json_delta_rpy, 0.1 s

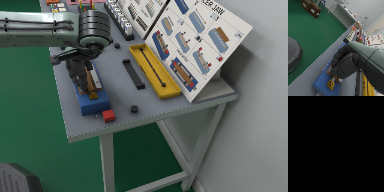R 529 -105 874, 2 0 -100, 0 100 0, 22, tips 20 35 148, 31 76 150, 8 76 150, -13 48 80. Base. Camera 375 -690 1361, 42 61 -68, 86 -51 7

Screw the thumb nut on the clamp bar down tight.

{"arm": {"position": {"x": 0.4, "y": 0.5, "z": -0.5}, "rotation": {"roll": 0.1, "pitch": -0.1, "yaw": 0.9}, "grip": 0.14, "thumb": {"thumb_x": 0.1, "thumb_y": 1.6, "thumb_z": 0.0}}}
